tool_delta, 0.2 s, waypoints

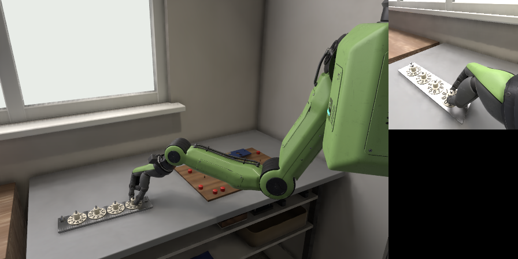R -196 509 767, -34 89 -30, -67 0 75, 4, tips 15 32 125, 16 58 126, 7 44 66, -10 42 59. Base. Camera 538, 0 34 94, 100 1 0

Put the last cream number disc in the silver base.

R501500500500500500503t501497500i500503500m500500500r500499500 B500500500
